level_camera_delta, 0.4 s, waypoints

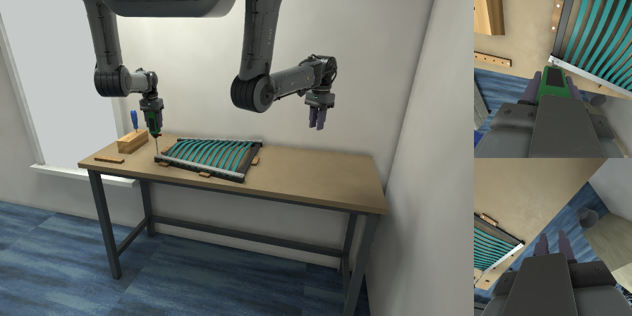R 294 354 1043, 0 100 0, 59 0 -80, 23. L -383 450 1323, 1 100 5, 98 0 -22, 46. Base. Camera 641, 0 42 91, 100 0 0

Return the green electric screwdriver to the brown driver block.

R500500500500500500500 L471454522500500500490 B500500500
